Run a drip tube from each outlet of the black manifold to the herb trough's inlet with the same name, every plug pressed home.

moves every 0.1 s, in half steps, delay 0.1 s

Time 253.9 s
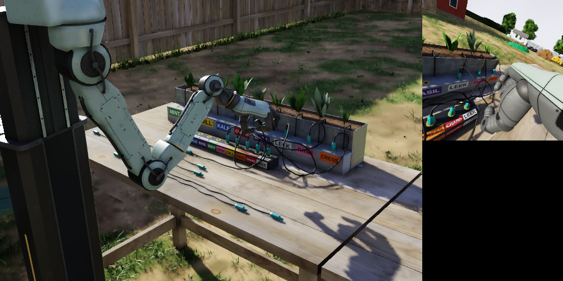C522 R541645631524594523596480480029t522523629i522590631m508553589r487548580e445653579

R506526422526584504500
R502528423523584499500
R497528425520582496500
R493530431519580493500
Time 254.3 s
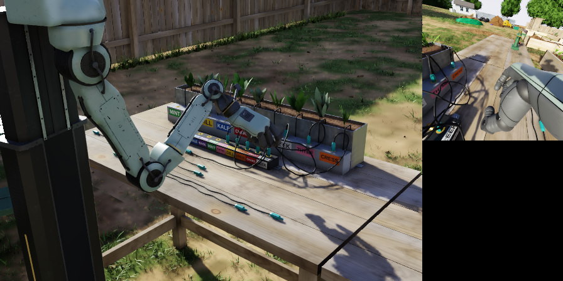C522 R542651613538590522564492424029t522523629i522590631m508553589r487548580e444654578

R494528441515568492500
R494520460510548495500
R495512477505530497500
R497506491
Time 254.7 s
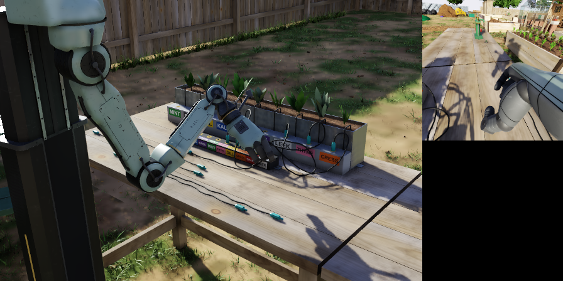C522 R542655601550585513524500403029t522523629i522590631m508553589r487548580e444654578

hold
hold
hold
B500500497
B500500487
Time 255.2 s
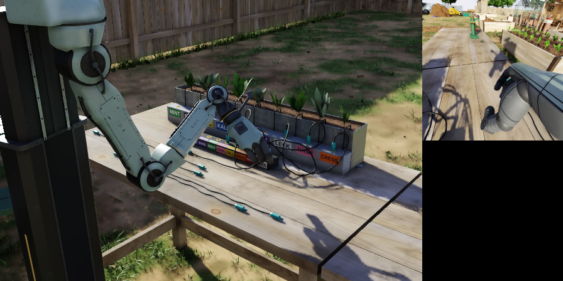C522 R541656600551585511521500402029t522523629i522590631m508553589r487548580e444654578

B500500471
R501500498 B500500458
R501500496 B500500451
R501500498500502500500 B500500451
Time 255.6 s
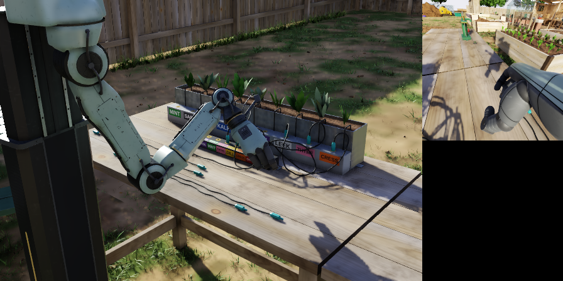C522 R544656586551586506512500401029t522523629i522590631m508553589r487548580e445654574

B500500455
B500500465
B500500479
B499500493
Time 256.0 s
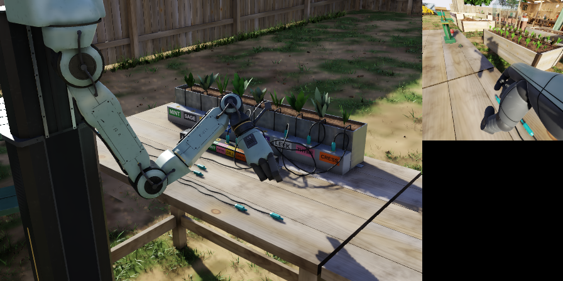C522 R546656567552586499498500400029t522523629i522590631m508553589r487548580e447654568

R499500502500498500500 B494500500
B486500502
B478500501
B470500501
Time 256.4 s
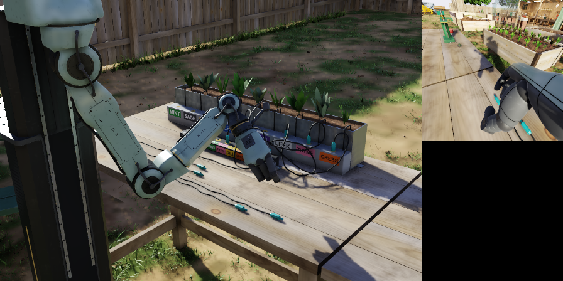C522 R543656569552586500499500400029t522523629i522590631m508553589r487548580e444654569

B463500500
B457500500
B452500500
B448500501
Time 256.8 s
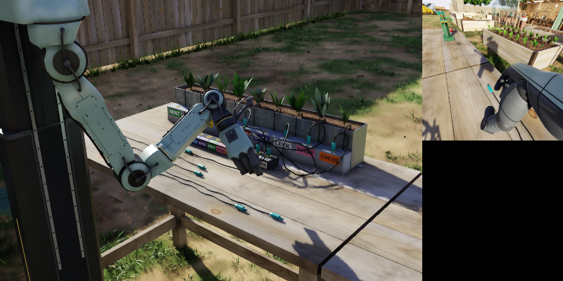C522 R531656582552586499499500400029t522523629i522590631m508553589r487548580e433654580

B444500501
B441500501
B439500500
B439500500
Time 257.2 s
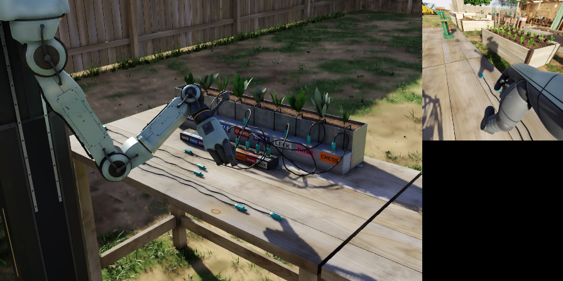C522 R512656600552586499499500400029t522523629i522590631m508553589r487548580e415654598

B440500500
B441500501
B444500501
B448500500
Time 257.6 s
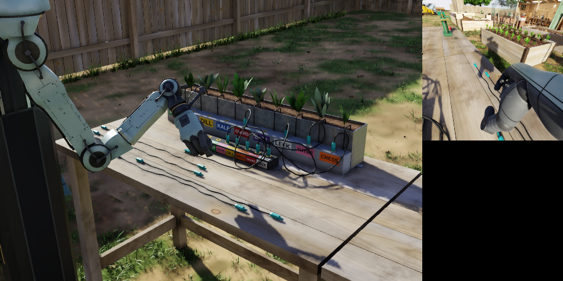C522 R493656619552586499499500400029t522523629i522590631m508553589r487548580e396654617

B453500500
B459500500
B465500501
B472500500
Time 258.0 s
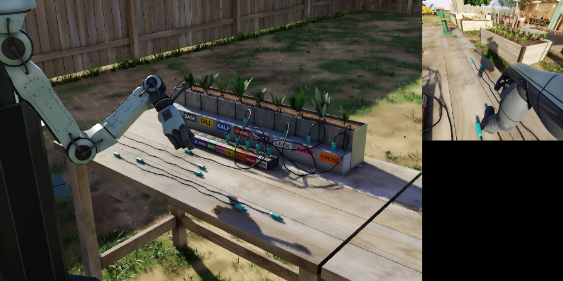C522 R479656634552585499499500400029t522523629i522590631m508553589r487548580e381654632

B479500500
B487500500
hold
hold
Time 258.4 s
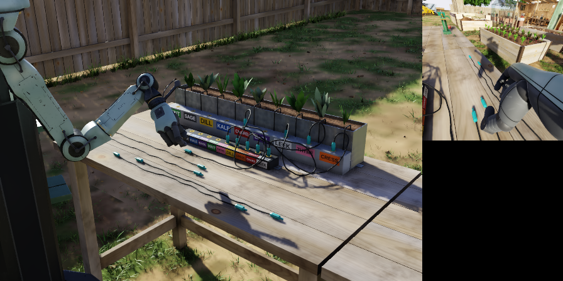C522 R473656639552585499499500400029t522523629i522590631m508553589r487548580e374654639

hold
hold
hold
R504516508500504500500
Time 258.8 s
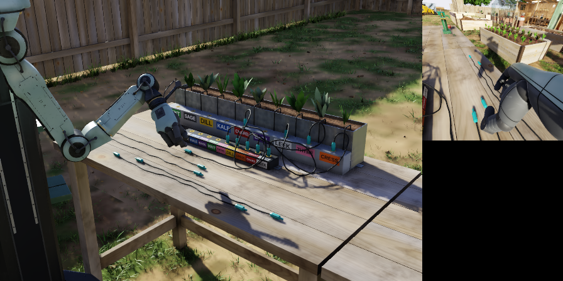C522 R473656639552586500499500400029t522523629i522590631m508553589r487548580e374654639

R513538513500506500500
R520558517500510500500
R522568522500514500500
R519560521500512500500
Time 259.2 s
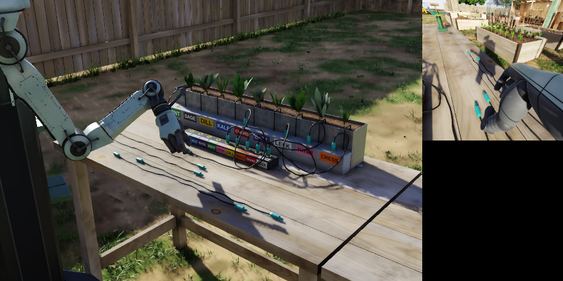C522 R477666642552586496493500400029t522523629i522590631m508553589r487548580e375653640

R512542514500508500500
R506520506
hold
R500500500
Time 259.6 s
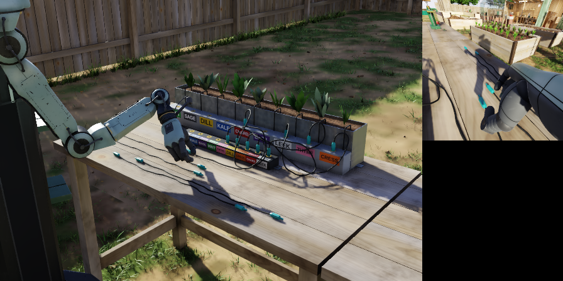C522 R479674645551586493488499401029t522523629i522590631m508553589r487548580e377652642

hold
R504504501t500501500i500499499
R523526501500502500500t500504500i501496499
R542550499500504500500
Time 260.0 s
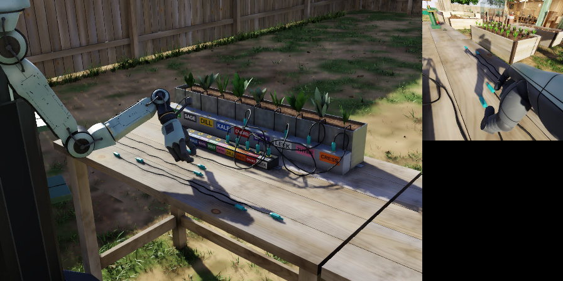C522 R480675645551586493488500401028t522524629i522589630m508553589r487548580e377652642

R537546497500504500500t500505500i500495500
R517532493502504501500i500496500
R504516493t500503500i500496500
R499510496t500502500i500496501
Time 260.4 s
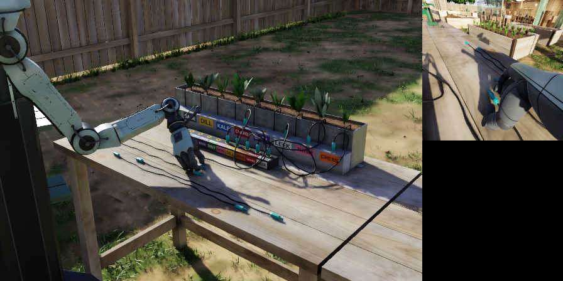C522 R487683644551586492484500401019t522529629i523582630m508553589r487548580e382649643

Rt500502500i500496501
R501506498t500503500i500495500
Rt500503500i501495500
Rt500503500i501495500
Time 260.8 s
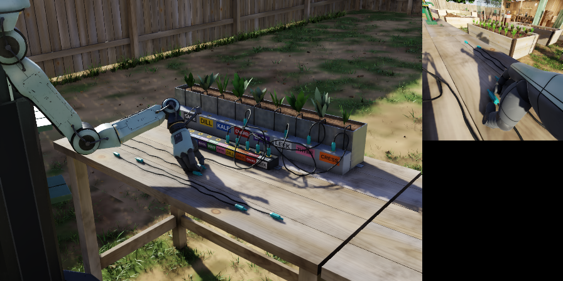C522 R486684644550586492484500401014t522532629i523577631m508553589r487548579e382649643

Rt500503500i501495500
Rt500503500i500495500
Rt500504500i500495500
Rt500499500i501495500
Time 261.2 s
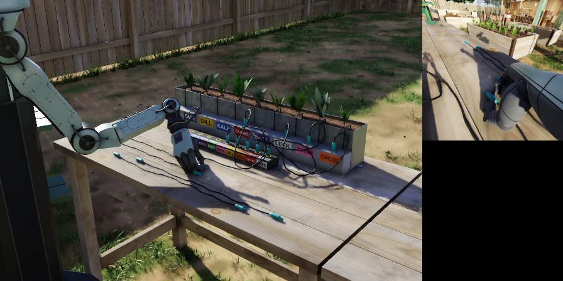C522 R486684644550586492484500401007t522536629i524571631m508553589r487548579e382649643

R501502498t500499500i500499500
Rt500504498i501496497m500500499r500501499
Rt501510497i501493496m500499496r500500497
Rt501512495i502490494r500500496
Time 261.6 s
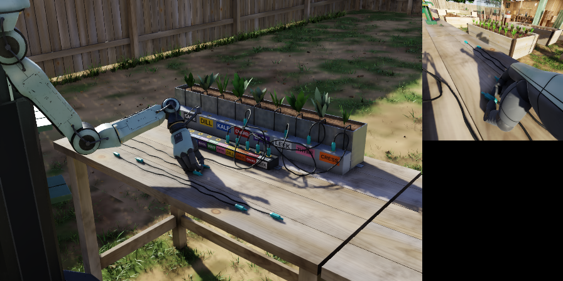C522 R486684644550586492484500401004t522538628i525568630m508553589r487548579e382649643

Rt501510496i502491496m500500496
Rm500500496r500500496
Rt501510496i502490495m500500496
Ri501489495m500500496r500500497
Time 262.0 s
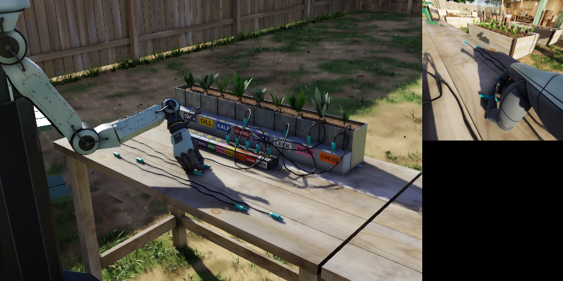C522 R487684643550586492484500401000t522540628i526567630m508552583r486548574e382649642

R500496500t501510496m500500496r500501497
R501488503
R508482509i502490495m500500497r500501497
R514480515t501506498i501493497m500501497r500501497
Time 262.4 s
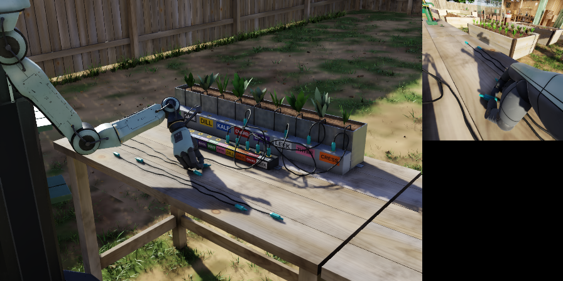C522 R487683643551586492484500401000t522540628i525567631m508552579r486549571e382649643

R517494518t501505498i501494497
R517508518m500502498r500502498
R511516512
R503516503
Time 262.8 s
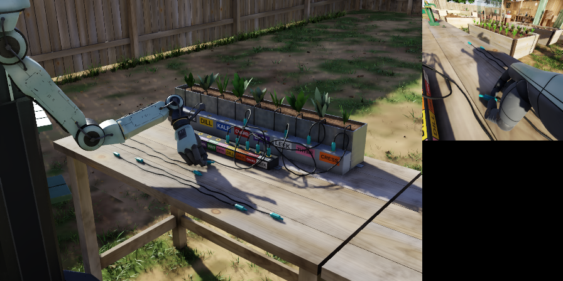C522 R491682648551586492484500401001t522540628i525566631m508554576r486551567e386647645

R500514500
R498514499
R498516499t500507498i501493497
R500518500t500508497i501492496
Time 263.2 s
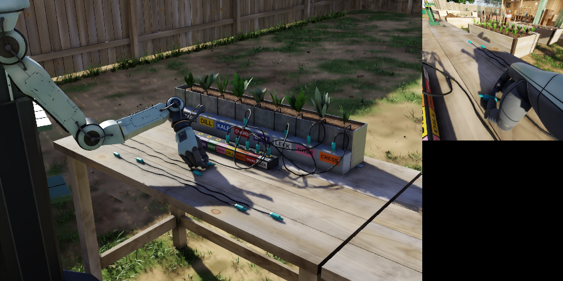C522 R491684648551585492484500401001t523540628i525566631m508555575r486552567e386646646

Rt500509497i501491496
R498514499t500510497i502490495
R498510499t500511496
R498506499i502489494
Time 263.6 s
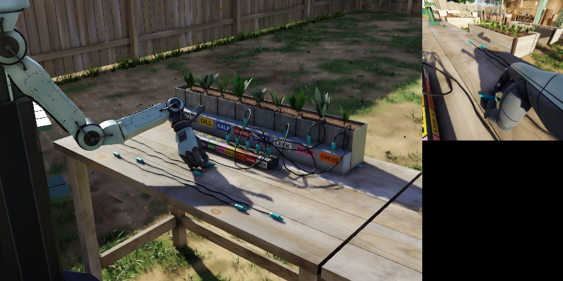C522 R491684648551585492484500401001t523540628i525566631m508555575r486552567e386646645

R498504499
hold
hold
R500502500t501514494i503487493m500499501
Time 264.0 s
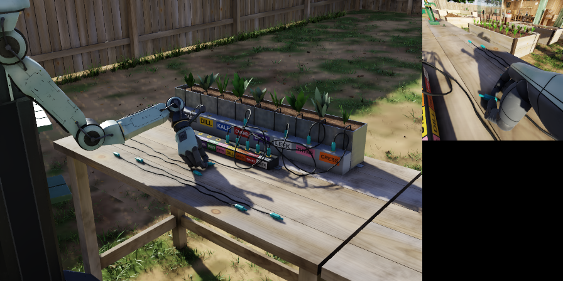C522 R491684648551586492484500401001t522540628i525566631m508555575r486552567e386647645

R500496500t502521490i504481488r500500501
R500484500500498500500t503522489i504480487
R500470500500494500500t503520489
R501456503500482506500t503516492i503483489m500501499r500501499
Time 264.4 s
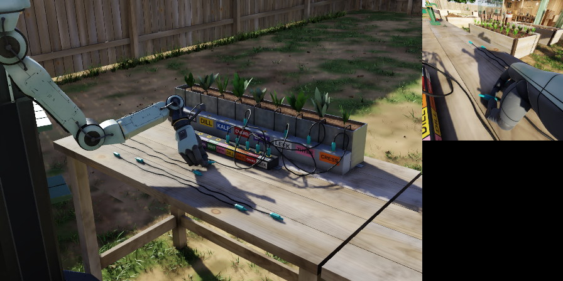C522 R491681648551586493486500401000t521541628i525567632m508554576r486552568e386647646

R504446508500464513500t503511495i503487492m500501498r500501498
R507448511501448517500t502510495i502488493
R508454513500440519500m500499500
R509458518498436518500t501511495m500500501r500499501
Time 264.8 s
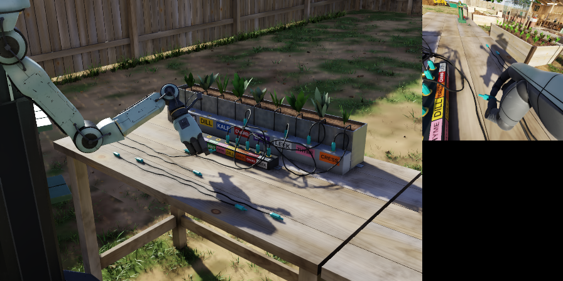C522 R491670651541591508517501401001t522541629i524566632m508555574r486553566e385648643

R510460520495432515500
R510460522493430515500t502513494i503486492
R511462525492428512500t503516492i504484490
R511462525489426507500t503518490i504482488
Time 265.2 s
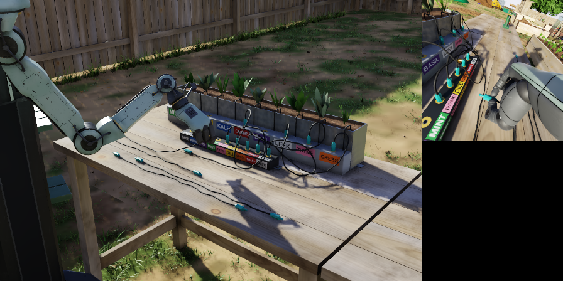C522 R493661656521596520564502423001t522541629i524566632m508554575r486552567e386648640

R510464526487424502500t503521489i504480487
R509466530486422498500t503522487i505479485
R507468532483422493500
R506470533481422486500
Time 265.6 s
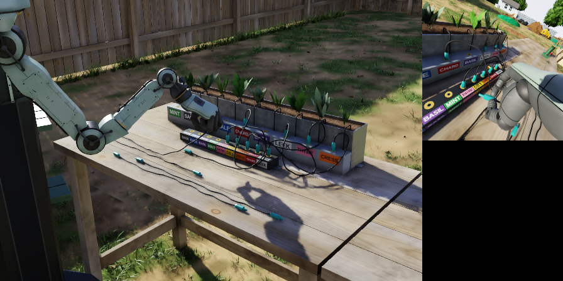C522 R495654662509598518596497472000t522541629i525566632m508554575r486552567e390647637

R506474533480424483500
R504478533479428481500
R504484535478430476500
R502488534478432472500
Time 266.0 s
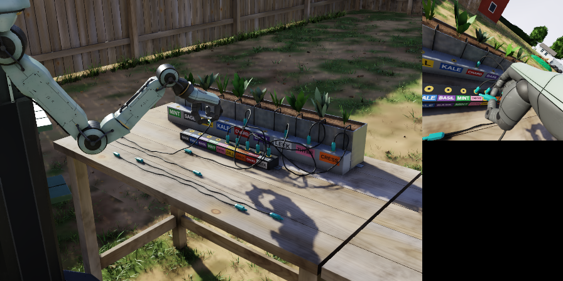C522 R496648669515599508594483530000t522541629i525566632m508554575r486552567e392646635

R502492532477436467500
R500496532477438465500
R498500531477442465500
R501504530478446464500
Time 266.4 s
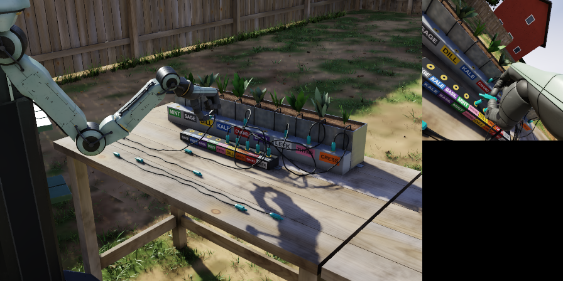C522 R497645676538593502562473574000t522541629i525566632m508554575r486552567e391646634

R502506528479450462500
R500508525479452460500
R499512523482454458500
R502516521482456458500
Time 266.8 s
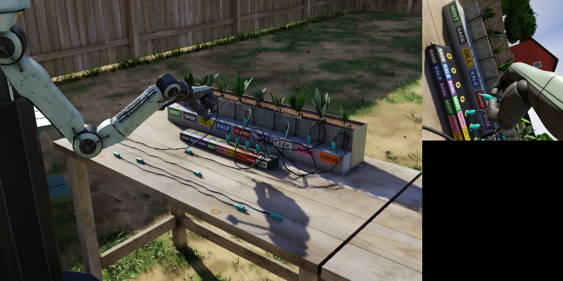C522 R499646683562578507521475595000t522541629i525566632m508554575r486552567e388648633

R504520520483458461500
R505522518483460461500
R511530518486466464500
R519542519490472472500
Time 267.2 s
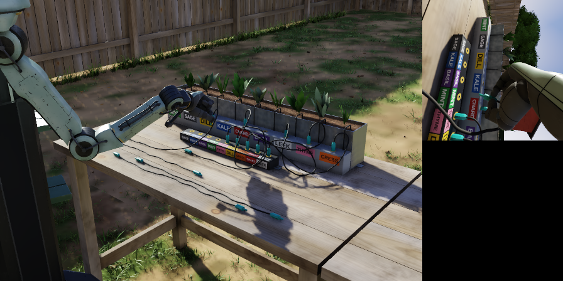C522 R500650688579558520484487598000t522541629i525566632m508554575r486552567e385650631

R522548516493482481500
R520548509497492491500
R513540504
R506526502
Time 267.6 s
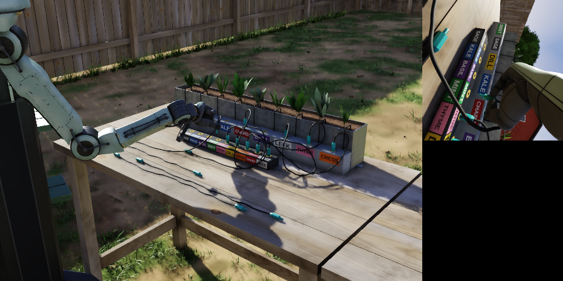C522 R505660691583549527472494596000t522541629i525566632m508554575r486552567e386649631

R500514500t503521489i504480486
Rt503517491i504483489m500500499r500501499
Rt502513494i503487492m500500498r500501498
Rt502511495i502489493m500500499r500500499
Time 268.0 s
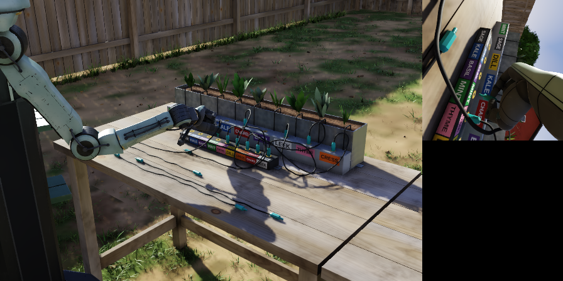C522 R505663691583549527472494596000t522541629i525566632m508555575r486552567e386649631

hold
Rm500500501r500500501
hold
hold
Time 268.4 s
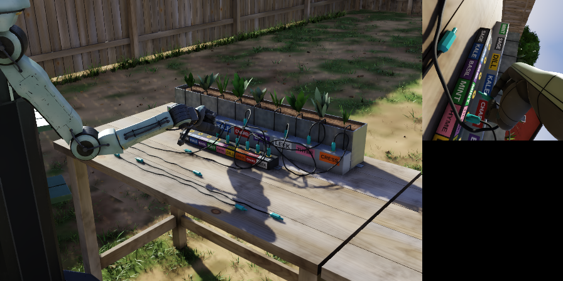C522 R505663691583549527472494596001t522540630i524566632m508555574r486552566e386649631

hold
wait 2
R500500500498500487500
R502498501498500474500
R500498500497500470500t502513493i503488492m500500501
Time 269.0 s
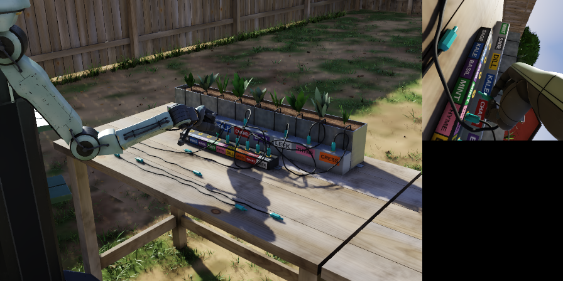C522 R506663691585546527472495596001t522540630i524566632m508555575r486552567e385650631

R500498500497500472500t501512494i502489493
R500502500499500483500
hold
hold
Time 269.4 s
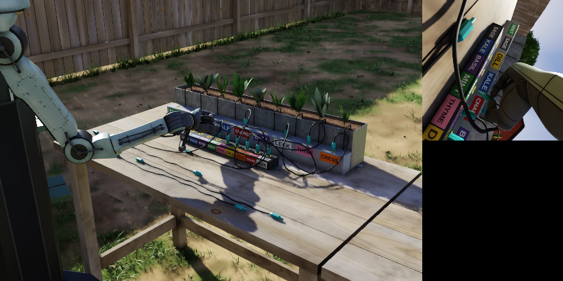C522 R506662691592530526472502596001t522540629i524567632m508555576r486552567e381652630

hold
hold
R500492500
R500484500
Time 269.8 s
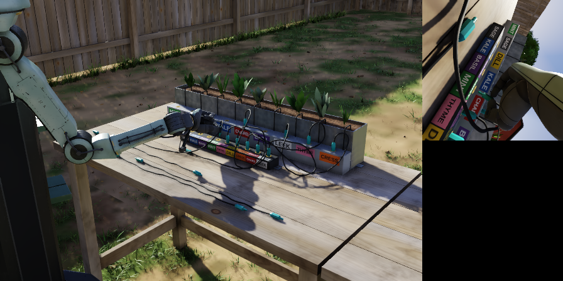C522 R506662691592529526472502596001t522540629i524567632m508555576r486552567e381652630

R497470497
R490458493499500502500
R478448483503502509500
R468448475508504520500
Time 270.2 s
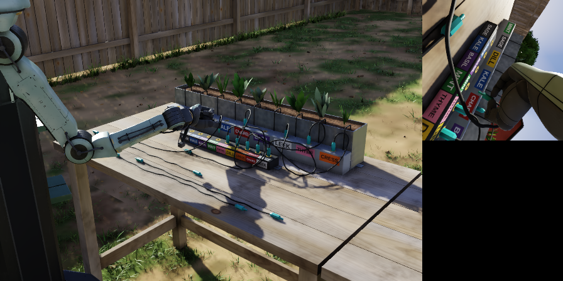C522 R505656691592530526472502596001t522540629i524567632m508555576r486552567e381652630

R461464477514510534500t502513493i503488493
R457484482518514548500t502515492i503486492r500499501
R457498484520516555500t502517491i503484490
R456506486522518557500t502519489i502482488
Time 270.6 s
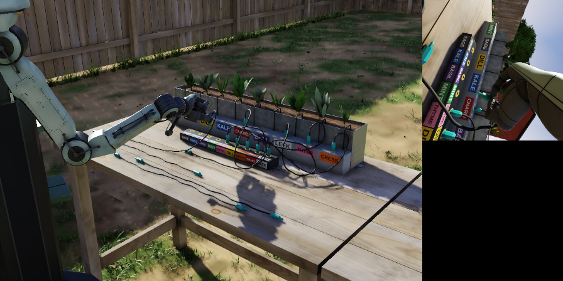C522 R496649686583549524480486597001t522540629i527566632m508555576r486552567e379653629

R456512486523522560500t503522487i503479486
R456516486522526562500t503523486i504478485
R456522488522528564500i505478485
R454524487523530566500
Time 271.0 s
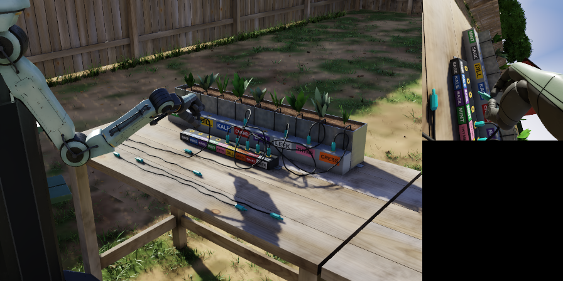C522 R485652682558578523507466594001t522540629i525567632m508555576r486551568e378653628

R454528485523532566500
R455532483521536566500
R455536483519540565500
R454540485519542565500t503521487i505480486
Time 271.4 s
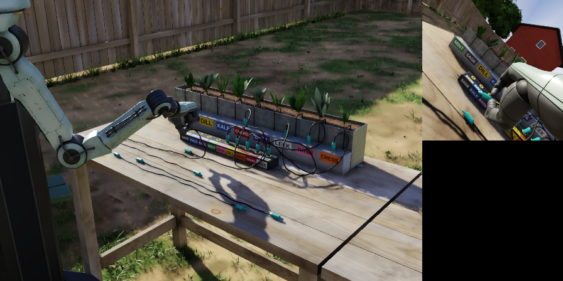C522 R473659679520594529548465581001t522540629i524567632m508555576r486551568e375655626

R454546485517544564500t503522487i505479485
R457552484516544562500t503523486
R469554486512536548500
R480552491507524532500
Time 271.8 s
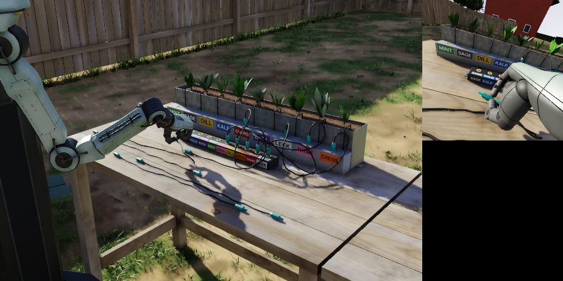C522 R462669676485590541583489554001t522541629i524567632m508555576r486551568e369657625

R489546496503514516500t503521487i505480486
R496542499t502517490i504483489m500500499r500501499
R500530500t502513493i503487492m500500498r500501498
R500520500t501511494i502489493m500500499r500501499
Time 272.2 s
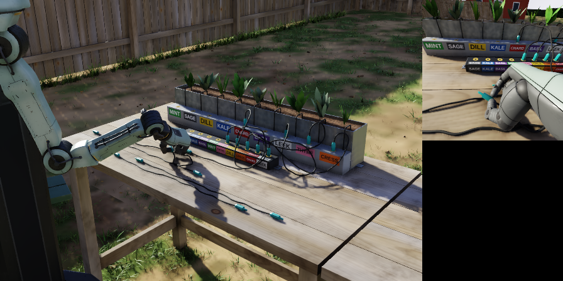C522 R458680675477585547590500543001t522540629i524567632m508555576r486552567e364658624

R500518500
R500516500m500500501r500500501
R497518501t502512495i503488493
R499514502t501508498i502491495
